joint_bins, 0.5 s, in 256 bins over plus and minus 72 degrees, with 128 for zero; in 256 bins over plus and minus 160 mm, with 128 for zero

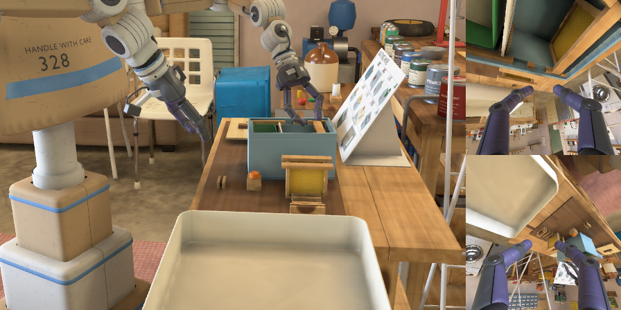R joints 111 27 -104 98 -50 10 16, 475 -72 264, 26 48 -84, -88 47 0, 37, tips 0 -27 146, 0 26 146. L joints 101 63 -109 96 -43 -3 0, 526 373 180, 54 -24 -81, 51 85 9, 32, tips 0 24 146, 0 -24 147. Torso joints 528. Base. Camera 1049 -941 608, -46 81 -35, 87 49 0

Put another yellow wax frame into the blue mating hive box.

128 128 128 128 128 128 128 74 128 128 128 128 128 128 124 89 134 139 91 84 231 64 128 128 128 128 128 128 128 128 128 128
